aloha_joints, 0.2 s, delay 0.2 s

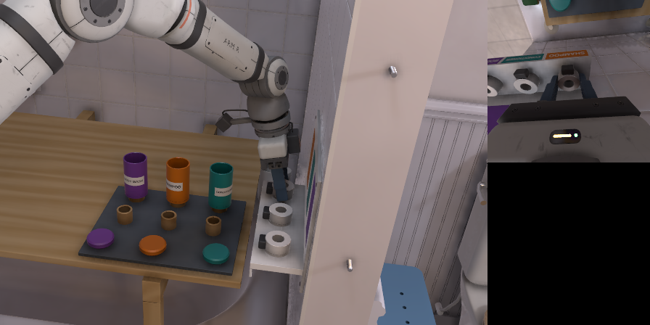R joints 27 49 75 -15 48 61, 656 -346 197, 5 -24 -97, 98 21 0, 41. Torso joints 582. Base. Camera -177 -507 735, 83 24 -50, 32 -95 7
[0.463, 0.848, 1.315, -0.263, 0.837, 1.061, 0.37, 0.582, 0.000, 0.000, 0.000]

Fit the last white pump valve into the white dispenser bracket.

[0.462, 0.849, 1.320, -0.267, 0.833, 1.073, 0.47, 0.581, 0.000, 0.000, 0.000]
